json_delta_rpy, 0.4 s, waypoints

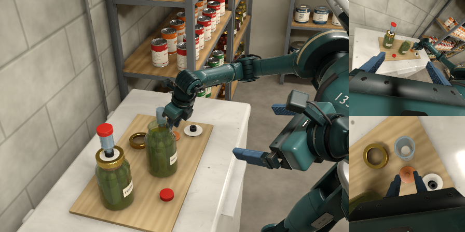R 510 -283 60, 28 -20 -94, -60 -80 -1, 34. L 332 206 401, 55 -72 -43, -68 -68 27, 110. Base. Camera 465 723 797, 3 -82 -57, -100 0 -5

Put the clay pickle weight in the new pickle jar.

{"right": {"position": {"x": 1.8, "y": -1.9, "z": -23.3}}, "base": {"forward": -0.1, "left": 0.1, "turn_left": 0.0}}
